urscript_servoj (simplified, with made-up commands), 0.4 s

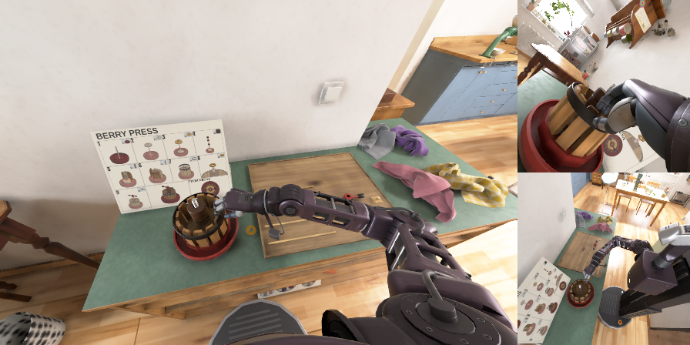R joints 39 47 -62 125 67 -25 -11, 392 38 940, 18 56 -81, 25 77 59, 14, tips 12 26 104, 20 53 105, 5 52 105, -8 35 52, -18 33 47. Torso joints 664. Base. Camera 129 -17 1384, 67 -13 -74, -19 -98 0
servoj([0.6891, 0.8194, -1.0873, 2.1881, 1.1633, -0.4379, -0.1865])
rq_move(212)
set_thumb([0.012, 0.026, 0.104])
set_index([0.020, 0.053, 0.105])
set_middle([0.005, 0.052, 0.105])
set_ring([-0.008, 0.035, 0.052])
set_little([-0.018, 0.033, 0.047])
set_torso([0.664])
set_base([0.000, 0.000, 0.0000])

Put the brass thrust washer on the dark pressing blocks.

servoj([0.7413, 0.8203, -1.0311, 2.2477, 1.1541, -0.5204, -0.0838])
rq_move(213)
set_thumb([0.012, 0.027, 0.105])
set_index([0.020, 0.052, 0.105])
set_ring([-0.008, 0.035, 0.054])
set_little([-0.018, 0.033, 0.050])
